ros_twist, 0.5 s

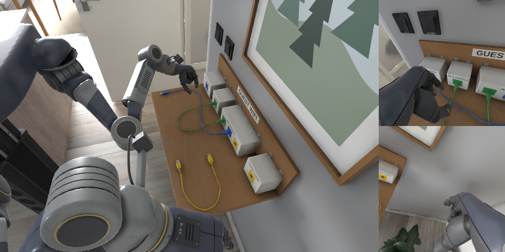R 547 -257 347, 0 0 -100, 100 0 0, 72, tips 15 -12 123, 16 105 124, 6 44 76, -10 40 69, -21 38 65. L 497 378 152, 41 -23 -88, -50 -87 0, 19, tips 15 -23 124, 15 -71 125, 7 -43 74, -10 -40 66, -22 -39 59. Base. Camera 543 -344 766, -5 64 -77, 100 8 0

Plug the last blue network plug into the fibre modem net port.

right_twist: {linear: {x: -0.056, y: 0.009, z: 0.000}, angular: {x: 0.00, y: 0.00, z: 0.00}}
right_gripper: {position: 0.051}
right_thumb: {thumb_x: 0.001, thumb_y: 0.029, thumb_z: 0.003}
right_index: {index_x: 0.000, index_y: -0.029, index_z: 0.003}
right_middle: {middle_x: 0.000, middle_y: 0.000, middle_z: 0.000}
right_ring: {ring_x: 0.001, ring_y: 0.000, ring_z: -0.003}
right_little: {little_x: -0.001, little_y: 0.002, little_z: -0.007}
left_twist: {linear: {x: 0.000, y: 0.000, z: 0.000}, angular: {x: 0.00, y: 0.00, z: 0.00}}
left_gripper: {position: 0.020}
left_thumb: {thumb_x: 0.000, thumb_y: 0.000, thumb_z: 0.000}
left_index: {index_x: 0.000, index_y: 0.000, index_z: 0.000}
left_middle: {middle_x: 0.000, middle_y: 0.000, middle_z: 0.000}
left_ring: {ring_x: 0.000, ring_y: 0.000, ring_z: 0.000}
left_little: {little_x: 0.000, little_y: 0.000, little_z: 0.000}
cmd_vel: {linear: {x: 0.000, y: 0.000}, angular: {z: 0.000}}
